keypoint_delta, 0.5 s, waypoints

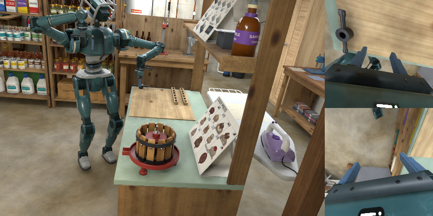R -485 389 1721, 0 100 0, 94 0 34, 110. L -121 712 2038, -2 100 0, 4 0 -100, 64. Base. Camera 798, 4 41 91, 100 -9 0

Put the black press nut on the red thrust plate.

R499500499502502499501500503 L500500500 B485509500
